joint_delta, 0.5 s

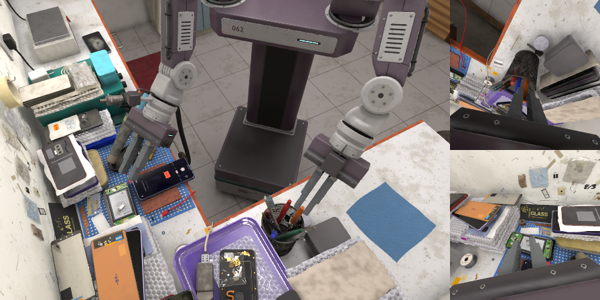R joints -2 55 101 34 -30 163, 642 -243 120, 74 -26 -62, -33 -94 0, 20. L joints 7 47 92 69 21 -89, 623 165 156, 55 -27 -79, 37 93 -6, 11. Torso joints 654. Camera 931 88 757, -54 -17 -82, -30 96 0

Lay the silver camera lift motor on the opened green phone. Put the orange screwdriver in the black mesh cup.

R488446553535511476500 L497529498573489426489
